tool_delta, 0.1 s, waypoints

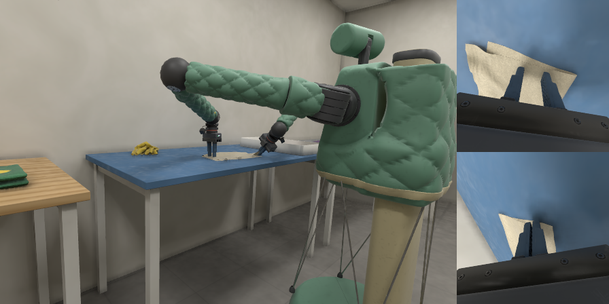R 201 218 1553, -40 73 56, 47 68 -56, 2. L -82 219 1409, 4 100 -4, -70 5 72, 30. Base. Camera 1040, 1 14 99, 100 -4 0

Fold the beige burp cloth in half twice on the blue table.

R500500500499500500501 L500500505500500502500 B500499500
